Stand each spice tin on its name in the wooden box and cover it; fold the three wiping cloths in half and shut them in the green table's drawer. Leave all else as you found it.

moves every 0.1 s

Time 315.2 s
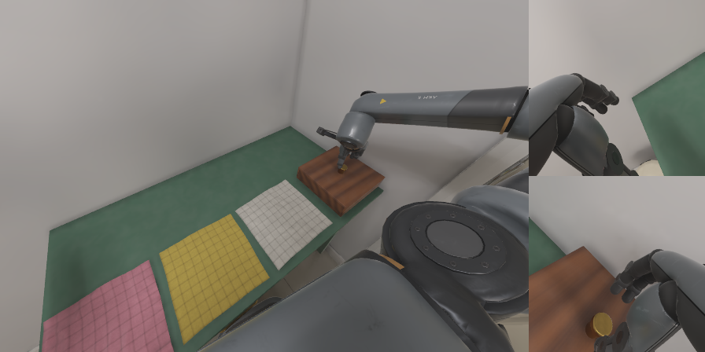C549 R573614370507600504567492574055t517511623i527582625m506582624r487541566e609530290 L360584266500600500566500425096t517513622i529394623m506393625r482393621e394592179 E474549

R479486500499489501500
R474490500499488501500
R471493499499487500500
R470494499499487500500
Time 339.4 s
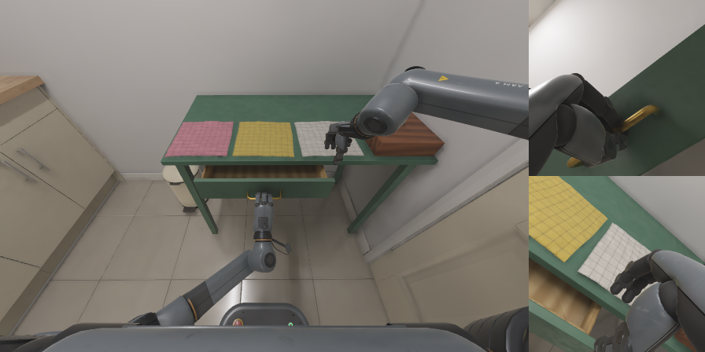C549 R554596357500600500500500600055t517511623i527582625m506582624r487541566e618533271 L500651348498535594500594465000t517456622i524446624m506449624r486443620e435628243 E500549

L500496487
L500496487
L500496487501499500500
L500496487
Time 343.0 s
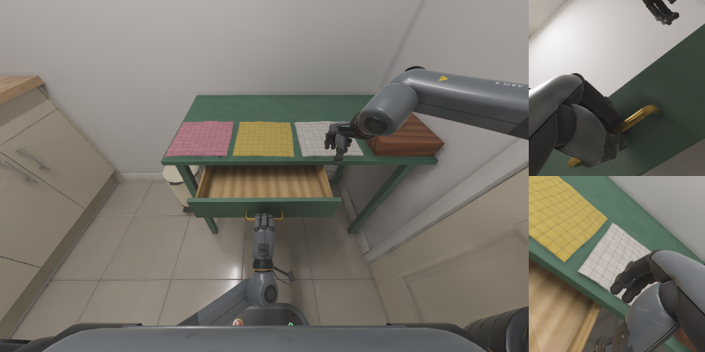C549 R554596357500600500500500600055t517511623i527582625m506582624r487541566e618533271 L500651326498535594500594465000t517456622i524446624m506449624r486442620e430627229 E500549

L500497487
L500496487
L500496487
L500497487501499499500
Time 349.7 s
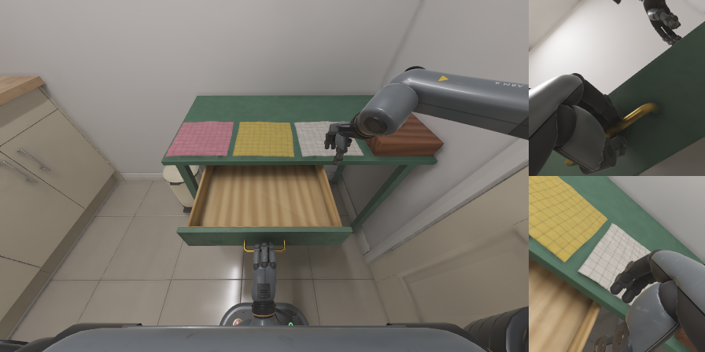C549 R554596357500600500500500600055t517511623i527582625m506582624r487541566e618533272 L501651300497535594501594465001t515460620i525441624m506443624r486440620e427624217 E500549

Lt501518503i501486500m500484501r499489501
Lt501522503i502482501m500481501r499485501
Lt501518502i501486500m500485500r499487500
Li501492500r499490500
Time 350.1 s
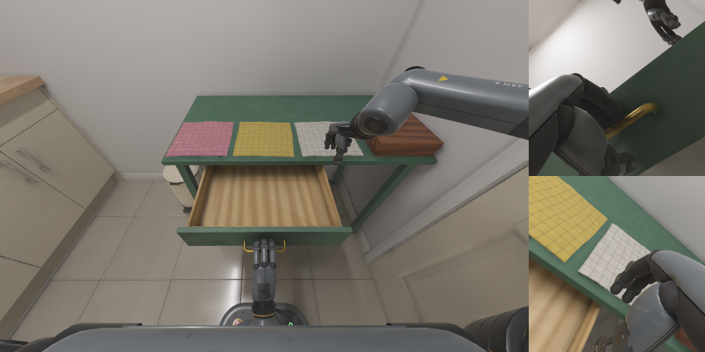C549 R554596357500600500500500600055t517511623i527582625m506582624r487541566e618533272 L501651300497535594501594465043t516483623i526422625m506423625r485423621e427624217 E500549

Lr500496500
hold
hold
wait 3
R499500502t500503500i500497500m500497500 L500498492
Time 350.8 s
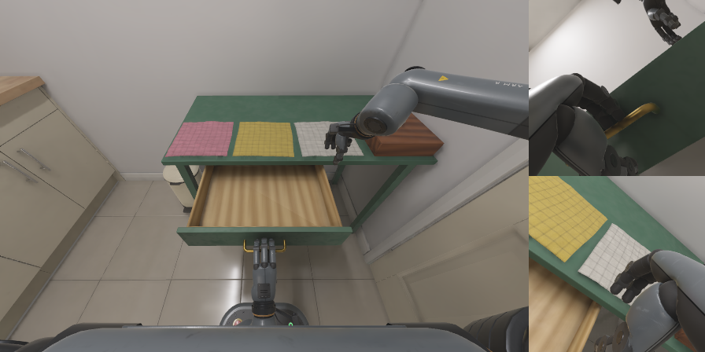C549 R554596357500600500500500600055t517511623i527582625m506582624r487541566e618533272 L501651300497535594501594465048t516486623i526421625m506421625r485421621e427624217 E500549

R498500503t501509500i500496500m500496500 L499497484
R497500505t500503500i500498500m500498500 L498497480
R496501507500499500500t500508500i500496500m500496500 L496496480
R494501509t500498500i500499500m500500501 L489491486
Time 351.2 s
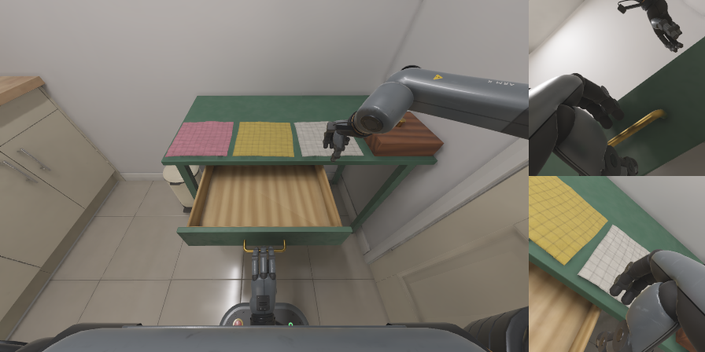C549 R552596360500600500499500600046t517517623i526579625m506579624r487541566e617534274 L500650292497535594501594465048t516486623i526421625m506421625r485421621e424622213 E500549

R494501510500499500500m500501500 L481485493
R493501510t500496500i500501500m500502500 L476480497
R494501510500499500500i500501500 L474478500501501500500
R494501510 L474478501
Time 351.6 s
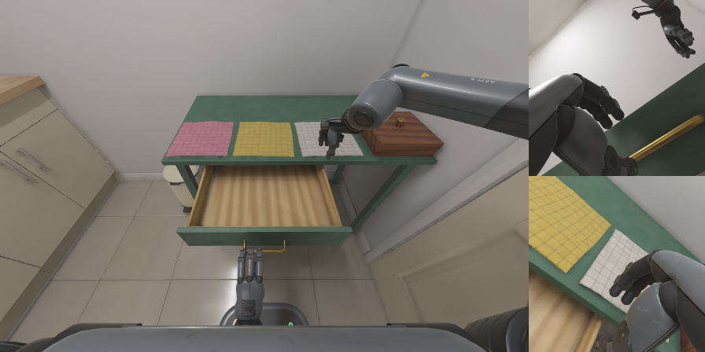C549 R550596364500600500498500600048t517515623i526578625m506579625r487541566e615535279 L491641290498535594501594465048t516486623i526421625m506421625r485421621e413617210 E500549

R494502511500499500500 L474478502e474483494
R494502510 L474479503500500500500e475481494
R494501510501499500500 L472479505
R494501510501499500500 L472481507500500500500
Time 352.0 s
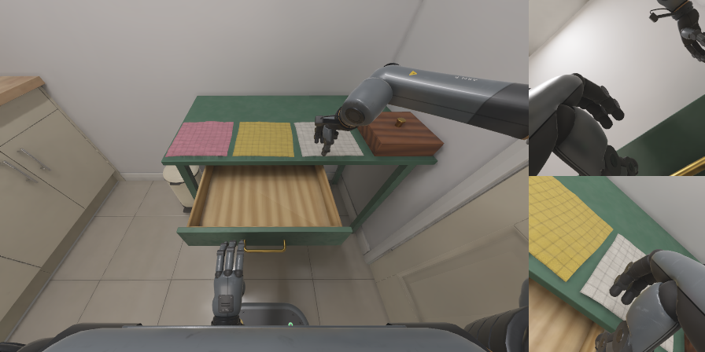C549 R547597369500600500496500600048t517515623i526579625m506579625r487541566e612536283 L479632291499535594500594465048t516486623i526421625m506421625r485421621e402609208 E500549

R494501510500499500500 L472482508499500500500
R494501510500499500500 L471483509
R494501510 L471483509
R494501510500499500500 L472483509499499500500
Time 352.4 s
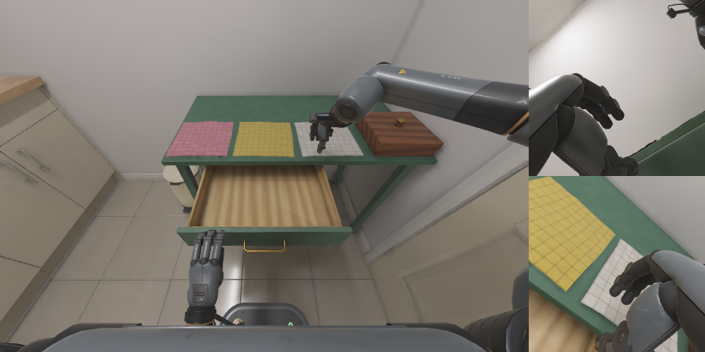C549 R544598373500600500495500600048t517515623i526579625m506579625r487541566e609537287 L467624295500536593500593464048t516486623i526421625m506421625r485421621e391598210 E500549

R494501511 L472483510
R494501511501499500500 L474483513498500500500
R494501510 L476483517497500500500
R494501510500499500500 L478483520497499500500
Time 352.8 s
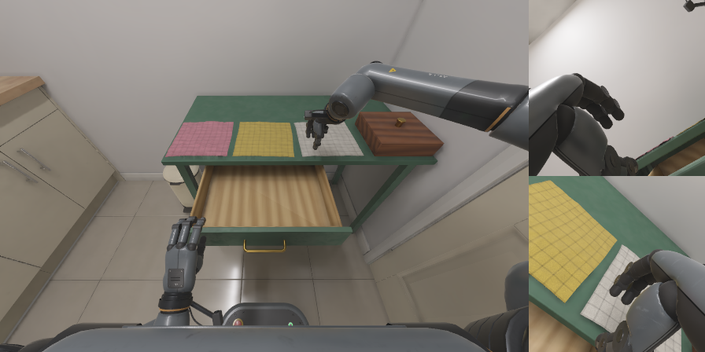C549 R542598378500600500493500600048t517515623i526579625m506579625r487541566e606538291 L455616301500540592500592460048t516486623i526421625m506421625r485421621e381585213 E500549

R494501510 L480483522496499501500
R494501510500499500500 L482483524495500501500
R494501510 L482483525495500500500
R494502510500499500500 L482483525495499500500
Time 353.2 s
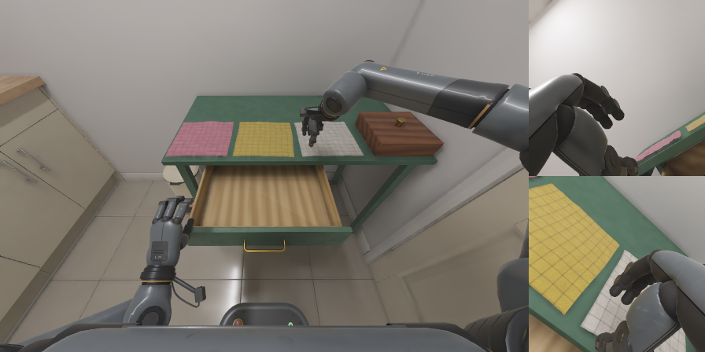C549 R539599382500600500492500600048t517515623i526579625m506579625r487541566e603539295 L447609311500546589500589454048t516486623i526421625m506421625r485421621e375573219 E500549

R494502510 L482482524495499500500
R494501510501499500500 L482482524495500500500
R494501511501499500500 L481483525495500500500
R494501510500499500500 L483484525495499501500
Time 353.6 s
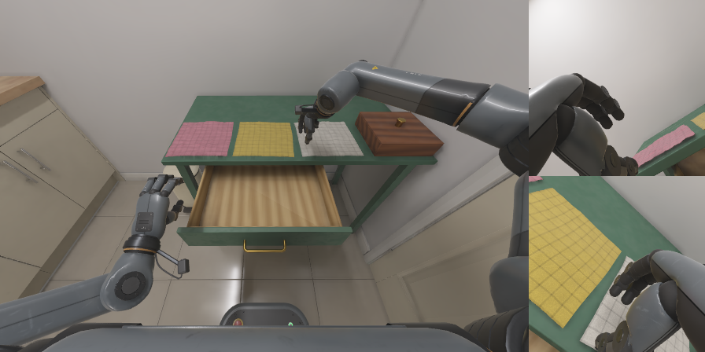C549 R536599387500600500490500600048t517515623i526579625m506579625r487541566e599541298 L439602322500553585500585447048t516486623i526421625m506421625r485421621e372556228 E500549

R495501510500499500500 L486485526495499501500e501464516
R495501510500499500500 L490488528494499500500e501486505
R494501510500499500500 L495490531492499500500e499507500
R494502510 L500493533490499500500e498515508
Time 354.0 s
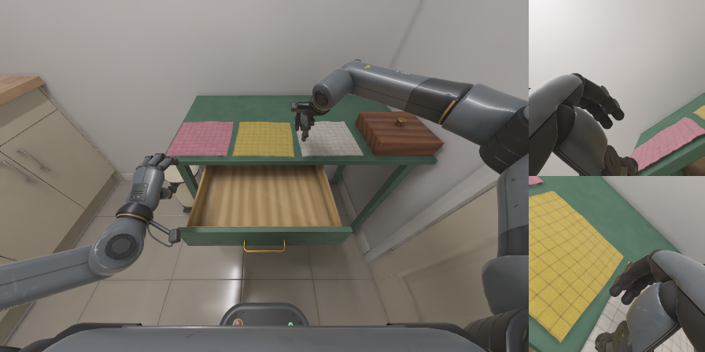C549 R534600391500600499489501599048t517515623i526579625m506579625r487541566e595542301 L435596335499562578501578438048t516486623i526421625m506421625r485421621e372548232 E500549

R494502510501499500500 L504496535489500500500e498520516
R495503511 L507497536488500500500
R494502511500499500500 L508497536488500501500
R494502510 L508498536489501501500
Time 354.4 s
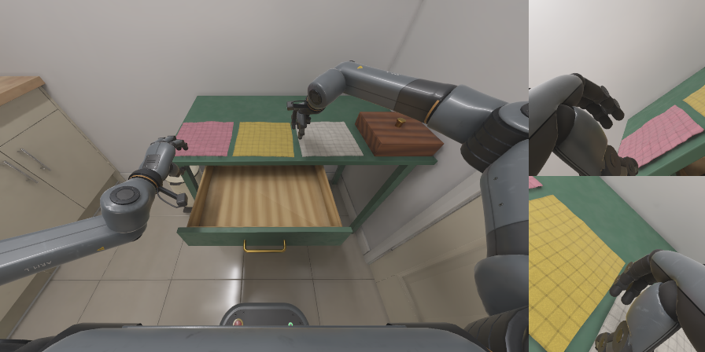C549 R531601396500600500487500599048t517515623i526579625m506579625r487541566e591544304 L436595350499575566501566425048t516486623i526421625m506421625r485421621e372558241 E500549

R495502510 L508498535489501500500
R495502510 L508498536488500500500
R495502510 L508498536488500501500
R495503510 L509498536489501501500
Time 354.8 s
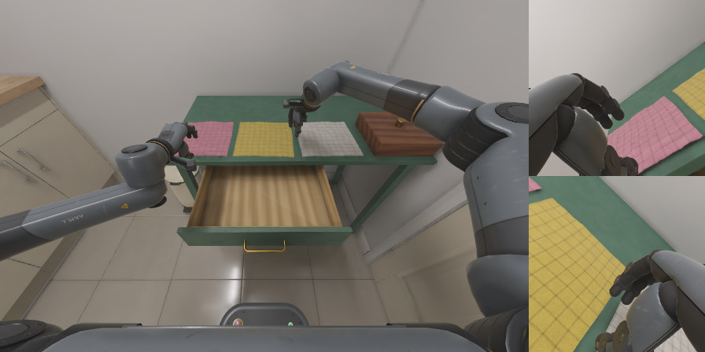C549 R529602400500600500487500599048t517515623i526579625m506579625r487541566e587545307 L439594365499585552501552415048t516486623i526421625m506421625r485421621e375565256 E500549

R495503511 L509498536489500500500
R495503511 L510499535488500500500e516503540
R495503510 L511500534489501501500
R495502510 L515502532490502501500
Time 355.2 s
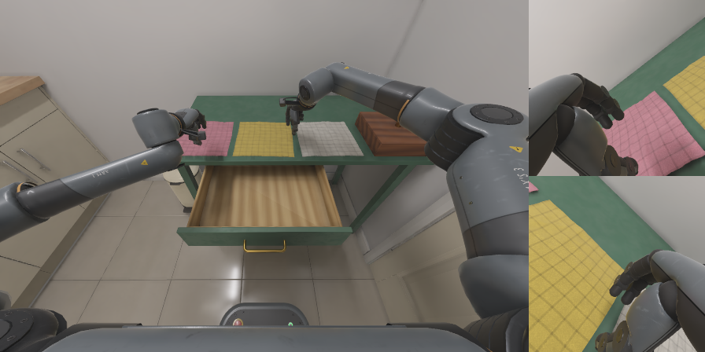C549 R527603405500600500487500599048t517515623i526579625m506579625r487541566e581547309 L443594380500593537501537407048t516486623i526421625m506421625r485421621e381567273 E500549

R495502510 L519504529491503501500
R495502510 L523506526492504501500
R495502510 L524508525493504501500
R496503510 L525508525493503501500
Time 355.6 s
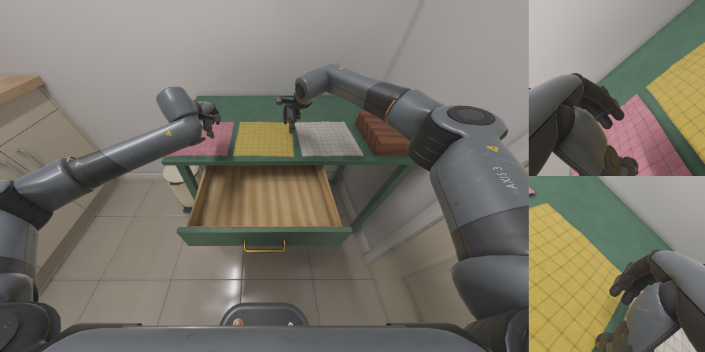C549 R524604410500600499487501599048t517515623i526579625m506579625r487541566e576549311 L452597392501597524496524403048t516486623i526421625m506421625r485421621e392569288 E500549

R496504509 L525508524493503502500
R496506507 L525508524493504502500
R498507505 L524508524492504501500
R498508504 L524507525492504500500
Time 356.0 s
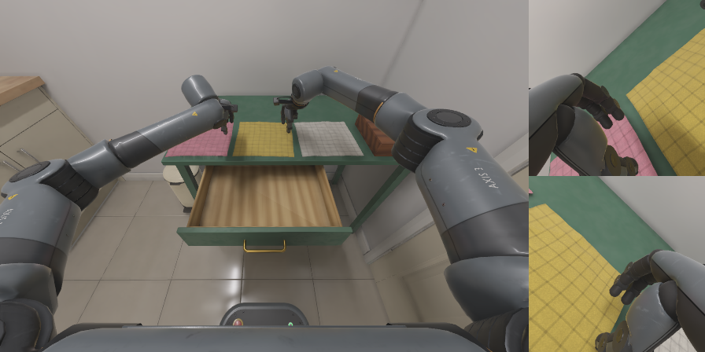C549 R523607413500600500487500599048t517515623i526579625m506579625r487541566e571551313 L462601402500599512490512401048t516486623i526421625m506421625r485421621e406568300 E500549

R498509503 L524508524493503501500
R499511501 L522510522494503501500
R501511500 L518513519494503501500
R500510500 L512517513
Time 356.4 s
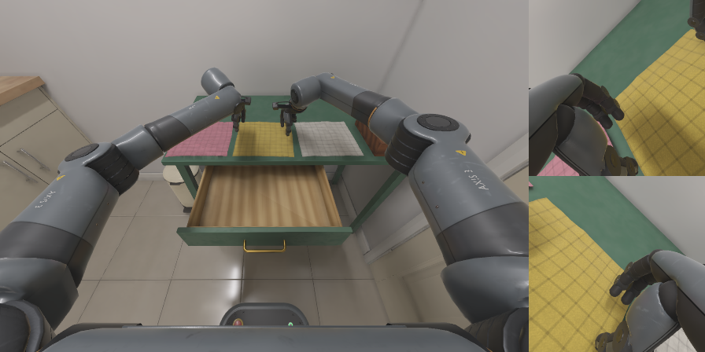C549 R522612414500600500487500599048t517515623i526579625m506579625r487541566e569554313 L471606412500600500485500401048t516486623i526421625m506421625r485421621e424566309 E500549

R500508500 L505520506
R499507500 L500519501
R499504500 L500514500e499503499
R500502499 L500507500
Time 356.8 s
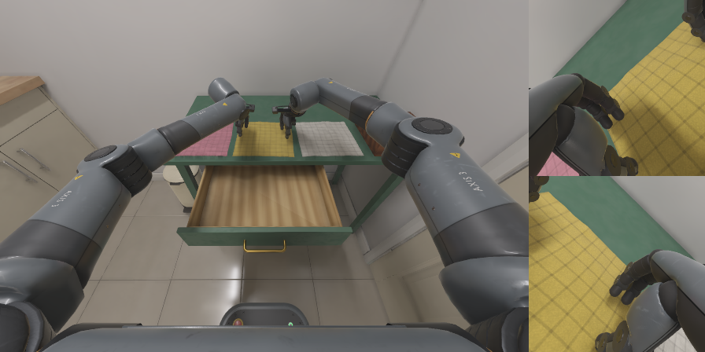C549 R522615414500600500487500599048t517515623i526579625m506579625r487541566e568555313 L473614413500600500485500401048t516486623i526421625m506421625r485421621e427568310 E500549

hold
hold
hold
hold
hold
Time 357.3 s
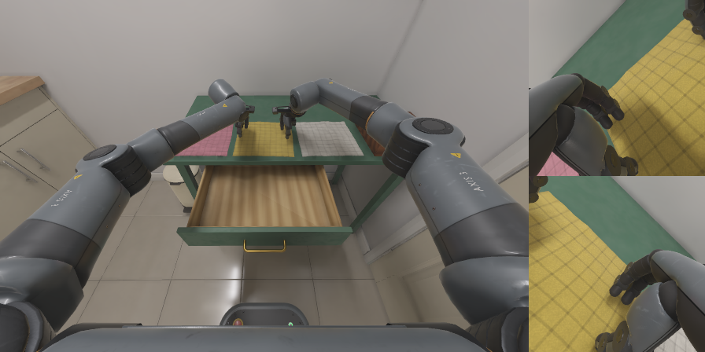C549 R522615414500600500487500599048t517515623i526579625m506579625r487541566e569555313 L473614414500600501485500401048t516486623i526421625m506421625r485421621e427568310 E500549

R500500500 L500501500
R501501501 L500502501
R501502501 L500504501
R501503501 L500505502
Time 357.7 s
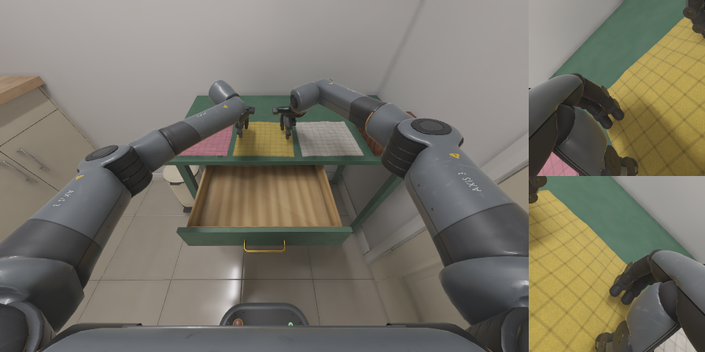C549 R523615414500600500487500599048t517515623i526579625m506579625r487541566e568556313 L473615414500600500485500401048t516486623i526421625m506421625r485421621e427568310 E500549

R501504500 L499506502
R501504500 L500506502
R500504500 L500507502
R500504500 L500507502
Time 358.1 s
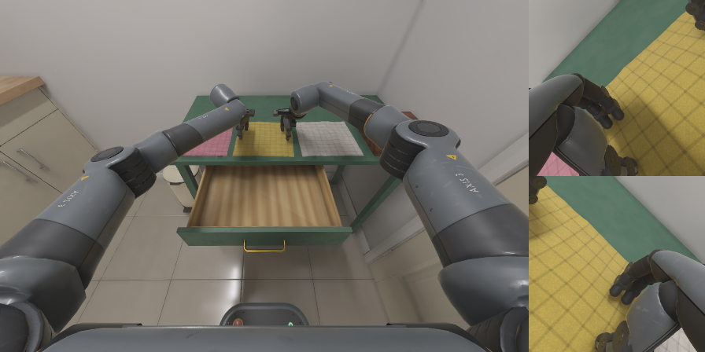C549 R523617414500600500487500599048t517515623i526579625m506579625r487541566e568557313 L473618415500600500485500401048t516486623i526421625m506421625r485421621e429569310 E500549

R500504500 L500507501
R500503500 L499506500
R500503500 L499504500
L500503500
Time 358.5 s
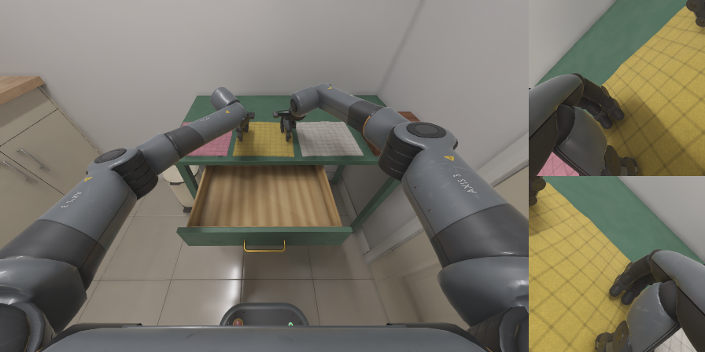C549 R523619414500600500487500599048t517515623i526579625m506579625r487541566e568557313 L472620415500600501485500401048t516486623i526421625m506421625r485421621e429570310 E500549

hold
hold
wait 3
R500501500 L500501500
R500502500 L500502500
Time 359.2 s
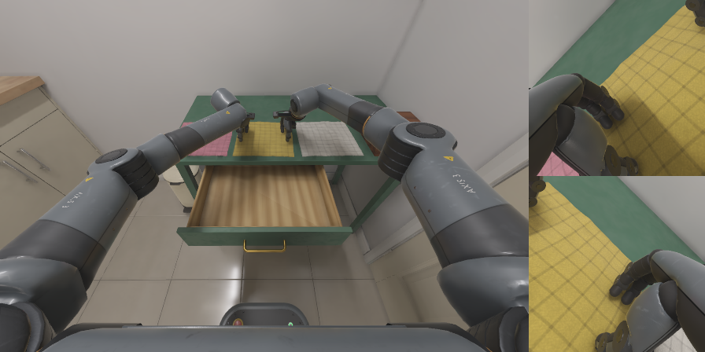C549 R523619415500600500487500599048t517515623i526579625m506579625r487541566e567558313 L473621415500600501485501401048t516486623i526421625m506421625r485421621e430570310 E500549

R500503499 L500503500
R500503499 L500503500
R500503500 L500503499
R500503500
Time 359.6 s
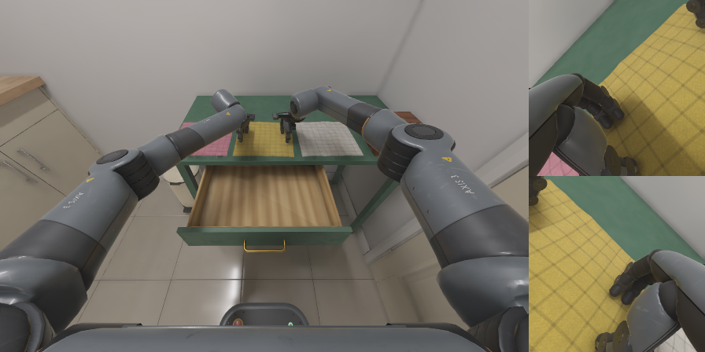C549 R523620415500600500487500599048t517515623i526579625m506579625r487541566e567558313 L472622415500600501485501401048t516485623i527421625m506420625r485421621e430571310 E500549

R500503500 L500504500499501500500
R500504500
Li500501500
hold
Rm500499500 Lm500501500
Lt501500501
Ri500501500
hold
Rt500503500i500497500m500497500 Lt500497500i500503500m500503500r500503500
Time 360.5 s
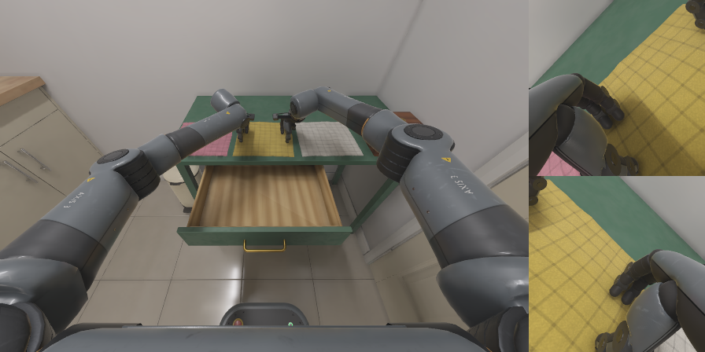C549 R523621415500600500487500599048t517515623i526579625m506579624r487541566e567558314 L472622416500600500484500401047t517485624i526421625m506421625r485421621e430571310 E500549

Rt500505500i500495500m500495500 Lt500495500i500505500m500505500r500505500
R500504500 Lm500505500
Ri500495500m500495500 Li500505500m500505500r500505500
Rt500505500i500495500m500495500 Lt501494500i499505500m500505500r500505500
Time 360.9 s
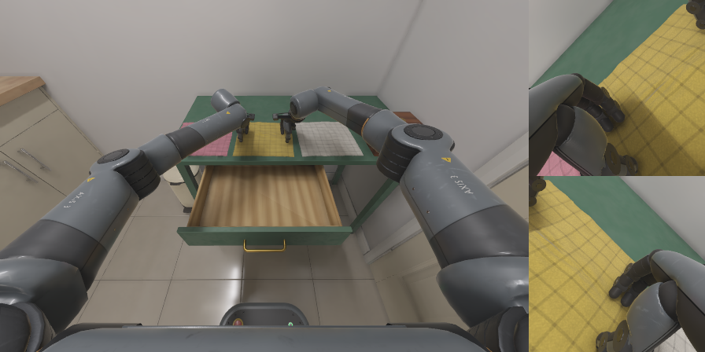C549 R523620415500600500487500599043t517516624i526576625m506575624r487541566e567559314 L473622416500600500484500401042t516484624i526424625m506426625r485426621e430571310 E500549

R500505501i500495500m500495500 Li499506500m500505500r500505500
Rt500505500i499494500m500495500 Lt501493500m500505500r500505500
Rt500501500i499494500m500495500 Lt501493499i499507499m500505500r500505500
Ri500498500m500495500 Lt501492499i499507499m500505500r500505500
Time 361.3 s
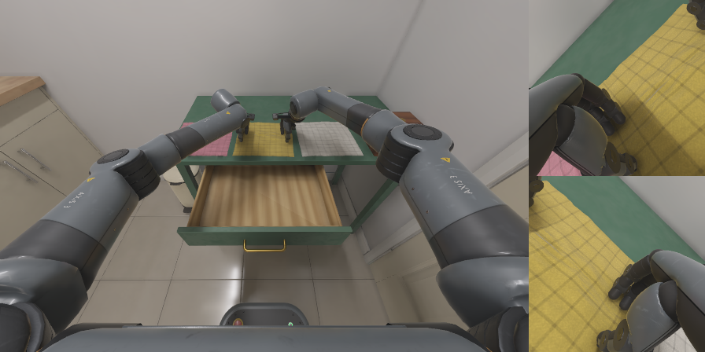C549 R523620415500600500487500599038t516518624i526574625m506570625r487541566e567559314 L473622416500600500484500401035t516482624i526428625m506432625r486432621e430571310 E500549

R501505500i500498499m500495500 Lt501492499i499507499m500505500r500505500
Rm500495500 L500505501t500497499i500505500m500505500r500505500
Rm500495500 Li500504500m500505500r500505500
Ri500499500m500495500 Li500504501m500505500r500505500
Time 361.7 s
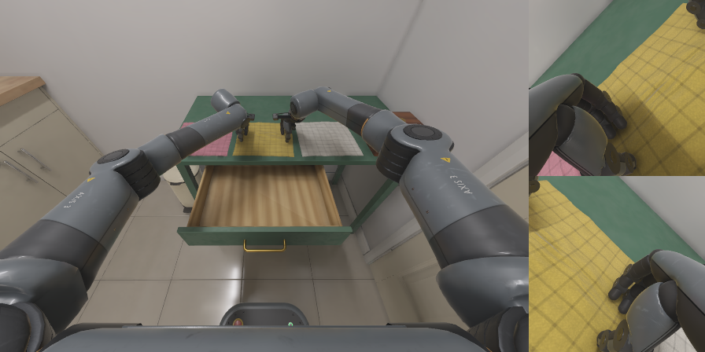C549 R523620415500600500487500599035t516518624i526573625m506565625r487541566e567559314 L473622416500600500484500401027t516480624i525435625m506437625r486438621e430571310 E500549

Rm500495500 Li500504500m500506500r500505500
Rt500503500m500499500 Li500505500m500506500r500505500
Rt501513498i500495499m500495498r500500499 Li499507499m500506499r500505500
Rt502523495i499490498m500490496r500500497 Lm500506499r500505500
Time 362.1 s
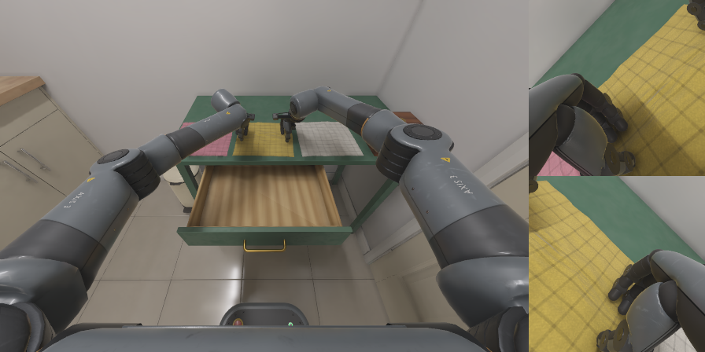C549 R523620415500600500487500599033t516518624i526572625m506563625r487541566e567559314 L473622416500600501484501401022t516478623i525438625m506443625r487444621e430571310 E500549

R501504499t503529492i499487497m500487494 Li500502499m500506499r500505500
Rt503525493i499489498m500490496r500500497 Lm500505500r500506500
Rt501513496i499490498m500493498r500500497 Lm500504500r500505500
Rt500506499i499491498m500495499 Lm500505500
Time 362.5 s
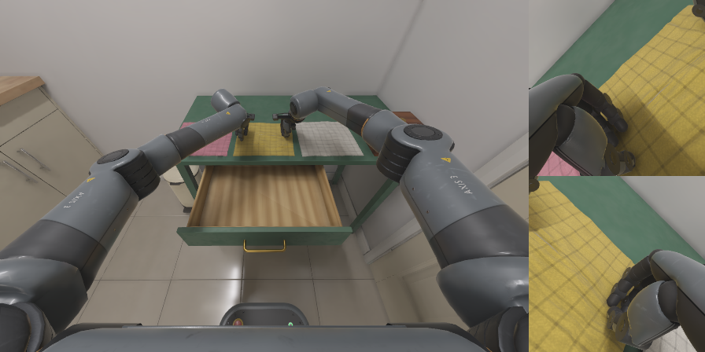C549 R523621415500600500487500599000t519546617i525560623m506551620r487541562e567559313 L473622416500600501484501401018t516478623i525438625m506449625r487451621e430571310 E500549

R500500500500500500500t498486507i501508502m500504505r500500504 L500500500500500500500t501489499i500506499m500501499r500499500
Rt498489506m500503504 Lt502478495i499512496m500504497
Rt498493505m500501503 Lt503471491i499516494m500506496r500499500
Rt499500501m500497501r500500502 Lm500506497r500501500
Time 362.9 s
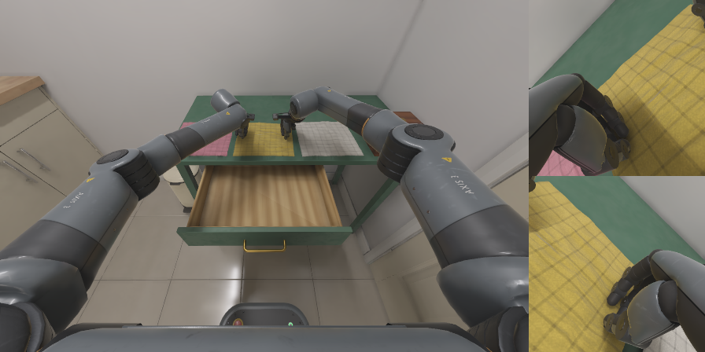C549 R523621415500600500487500599004t518538623i525565624m506552624r487541566e567558313 L473622416500600501484501401000t518461620i524449622m506454622r487450621e430571310 E500549

Rt499502501 Lt501487496r500502500
Rt499503500m500496500 Li499508497m500505498
Lt499510504i501493503m500496502
Rt500505500 Lt499504504i500497503m500495502r500497500
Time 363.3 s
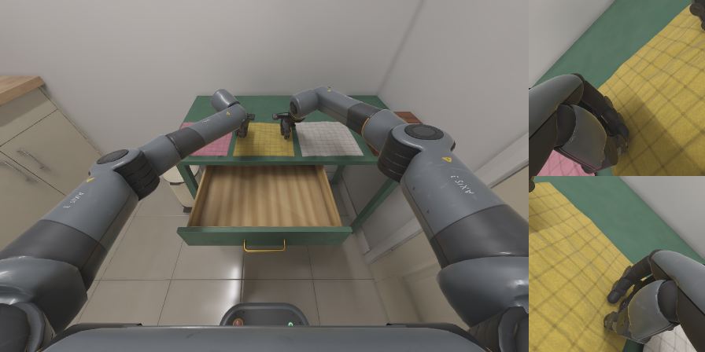C549 R523620415500600500487500599003t517539624i525568624m506549625r487540567e567558313 L473622416500600501484501401000t518459620i524448622m506454623r487452621e430571310 E500549

Lt499502503i500498502
R501503501t500505500m500499500 Li500503501m500498501r500498500
Rt500507499 Lt500495500i500505500m500503500r500503500
Rt502517493i499493498m500492496r500500498 Lt500495500i500505500
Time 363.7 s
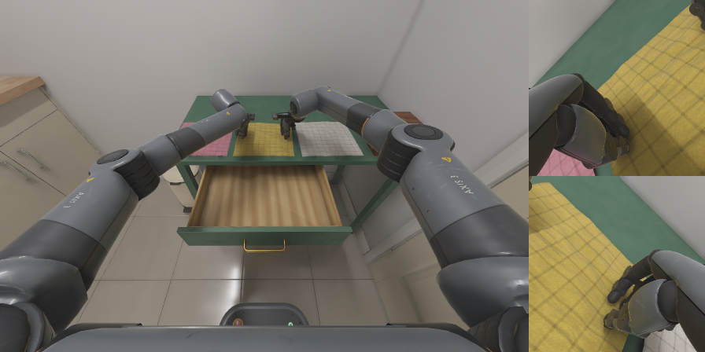C549 R523620415500600500487500599002t517540625i525568625m506549625r487540567e567558314 L473621416500600501484501401000t517461623i524447625m506450625r487450621e430571310 E500549

R501504501t504532485i499485496m500485491r500500497 Lt500495500i499506499m500503500
Rt506541475i498479493m500480486 Lt500494500
R500503500t504531480r500500497 Lt500493500
Rm500489492r500500497 Lt502487495i499508497m500504498
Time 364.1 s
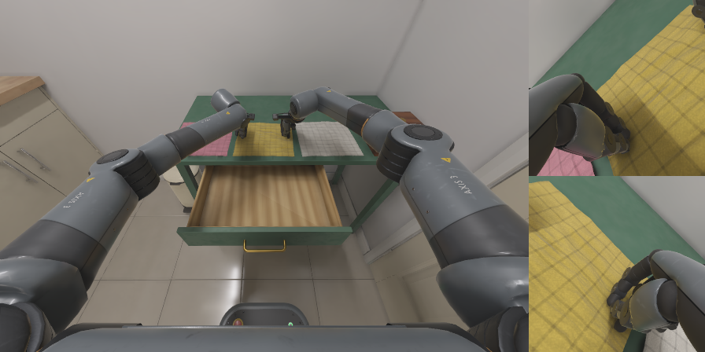C549 R523621415500600500487500599000t517555619i525562623m506539619r487540564e567559313 L473621416500600501484501401000t516460625i524449625m506452625r487453621e430571310 E500549

R500503500t505526482i499484494m500491494r500500497 Lt503477490i499514494m500507496
Rm500491494r500500497 Lt504470486i498518492m500509495
Rr500500497 Lt504472487
hold
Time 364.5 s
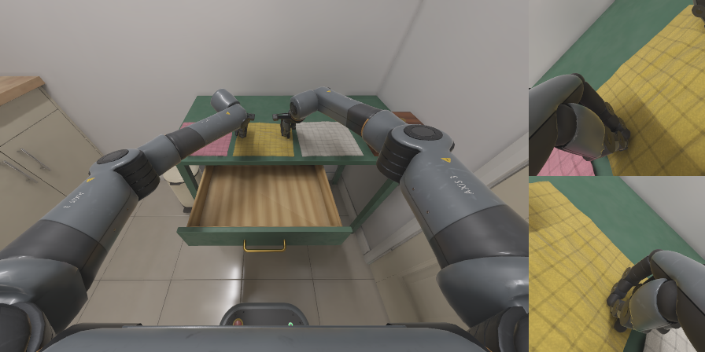C549 R523621415500600500487500599000t517556619i525562623m506539619r487541560e567559313 L473622416500600501484501401000t516457624i524450625m506452625r487453621e430571310 E500549

R500504500r500501498
Rr500501498
hold
Rr500501499
Rr500501499
Rr500501499
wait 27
R500500500 L500498501
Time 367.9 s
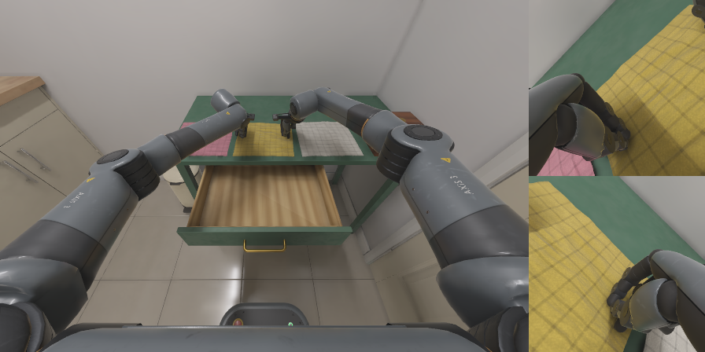C549 R523621415500600501487499599000t517556619i525562623m506539619r486543556e567559314 L473621416500600501484501401000t516457624i524450625m506452625r487453621e430571310 E500549

R500497500 L500495501
R500495500 L500493500
R500492500 L500492500
R500492500 L500492500
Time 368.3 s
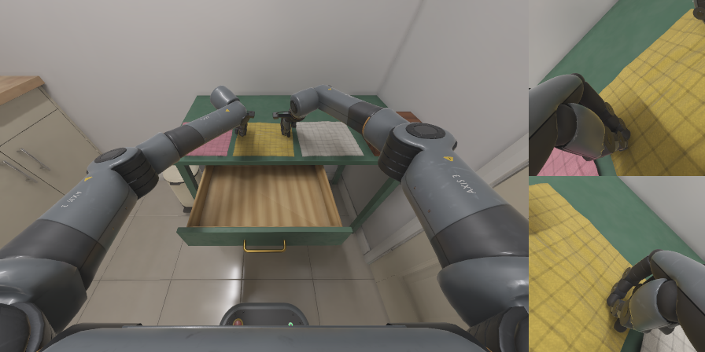C549 R523619415500600500487500599000t517556619i525562623m506539619r486543556e568558313 L473619416500600501484501401000t516457624i524450625m506452625r487453621e430570310 E500549

R500492500 L500493500t501501500i500499500m500497500r500496500
R500493500t505525482m500494494 L500493500i500498500m500496500
R499493500t505519488i499488496m500498496r500501498 L500493500t500501499i500498500m500496500
Rt504512493i499492498m500501498
